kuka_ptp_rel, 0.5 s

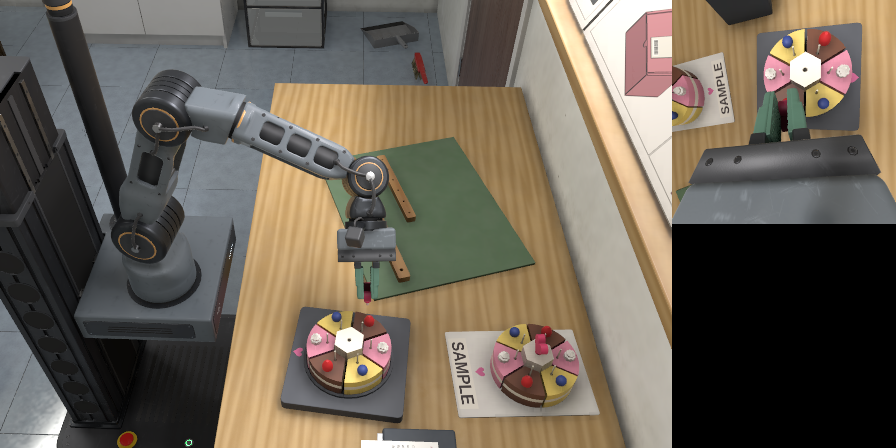R joints 9 12 100 -49 65 -80, 492 -201 138, 5 -70 -71, -100 -3 -4, 12. Torso joints 283. Base. Camera 467 -886 1002, -3 70 -72, 100 4 0

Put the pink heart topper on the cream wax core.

PTP_REL {A1 6.88, A2 1.80, A3 -0.96, A4 0.15, A5 0.45, A6 -1.22}
GRIP(9.3)
